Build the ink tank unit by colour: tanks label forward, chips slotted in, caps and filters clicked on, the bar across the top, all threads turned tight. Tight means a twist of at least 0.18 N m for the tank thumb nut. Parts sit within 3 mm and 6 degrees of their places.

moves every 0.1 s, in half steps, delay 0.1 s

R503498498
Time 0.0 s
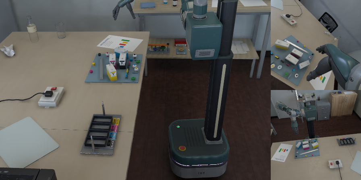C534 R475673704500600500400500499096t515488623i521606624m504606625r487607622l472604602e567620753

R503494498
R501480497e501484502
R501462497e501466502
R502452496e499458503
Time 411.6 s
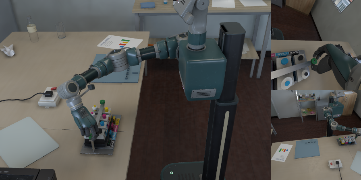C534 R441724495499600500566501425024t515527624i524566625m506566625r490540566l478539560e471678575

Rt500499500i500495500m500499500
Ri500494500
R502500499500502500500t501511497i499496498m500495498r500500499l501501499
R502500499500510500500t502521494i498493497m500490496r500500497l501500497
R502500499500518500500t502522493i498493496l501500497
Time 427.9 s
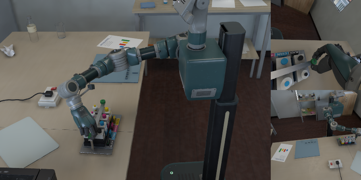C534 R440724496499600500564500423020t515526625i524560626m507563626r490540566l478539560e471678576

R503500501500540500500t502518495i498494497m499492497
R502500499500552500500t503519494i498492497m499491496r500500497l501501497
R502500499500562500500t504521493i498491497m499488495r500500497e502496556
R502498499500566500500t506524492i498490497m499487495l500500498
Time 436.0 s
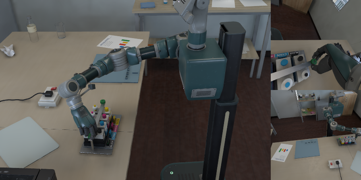C534 R440724496499600501562501421018t515528624i524560625m507562625r490540565l478539559e471678577

R502498499500544500500m499489496r500500497l501501497
R502498499498554501500t503520494i498491497m500488495r500500497l501500498
R502500499498564501500t506522493i498491496m500486494r500500497l500500498e501498555
R500500500500568500500t508525492i498490496m499484493r500500497l500500498
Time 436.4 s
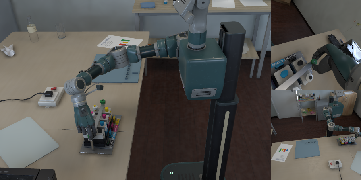C534 R440724496499600501532501405016t510529624i524558625m507563626r490540561l479540555e472679586

R499500498500566500500t511526491m498483492r500500497l500500498
R499500498498552501500i498492497l500501498e501484530
R500506500500534500500t506520493i498491497m499486494r500501498l500501498
R501508502500526500500
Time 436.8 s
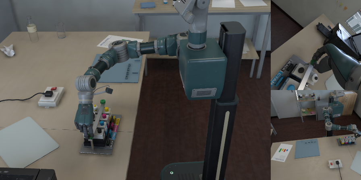C534 R440723496499600500490500401007t510535622i523554624m506560625r490540558l479541552e472675596

R501508502502524499500
R501508502502524499500t508521492m500486494r499501499l500501499
R499508503502528499500
R499508503502542499500
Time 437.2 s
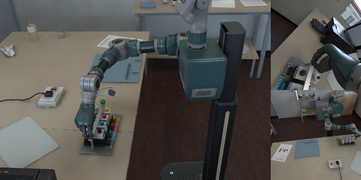C534 R440723496499600499472499404006t507535622i523553624m507560625r490541557l478542551e472674597

R500508504502558499500r500502499e497480499
R500510504502568499500
R500510504503568498500
R499510505503554498500
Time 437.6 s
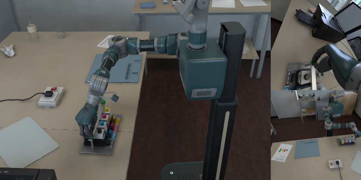C534 R440723495499600499439498421005t507537622i523552623m508561625r490543556l478542551e472671597

R500512507504536500500
R500500500500490500500
hold
R501500502
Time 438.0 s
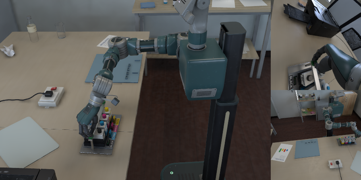C534 R440722495499600498431498427003t507536622i522548621m508561626r490543556l478542551e471671595

hold
hold
Rt509518493i500501500m497486493
Rt509509497i501508502m498493496r500499502l500499501
Rt508494501i502519504m499504498r500499504l501498505
